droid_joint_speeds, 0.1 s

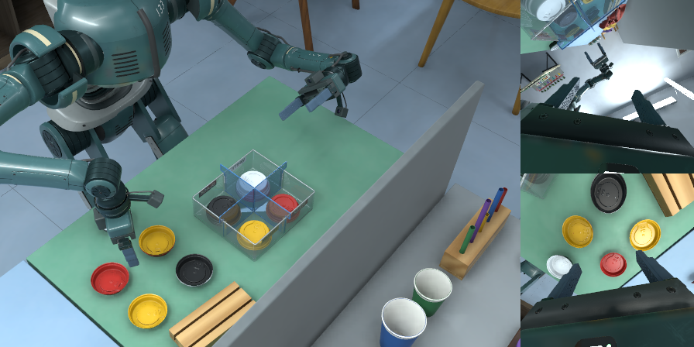R joints 120 74 -123 117 -83 76 -15, 396 -324 915, 6 10 -99, 83 -56 0, 99. L joints 24 31 -5 93 -59 85 -111, 458 162 989, 1 -100 0, 71 0 71, 95. Torso joints 343. Base. Camera 1116 -802 2072, -41 52 -75, 76 65 3

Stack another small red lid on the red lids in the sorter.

[-0.22, 0.56, -0.12, -0.04, -0.30, -0.16, -0.65, 0.10, 0.00, 0.00, 0.00, 0.00, 0.00, 0.00, 0.00, 0.14, 0.000, 0.000, 0.000, 0.00]
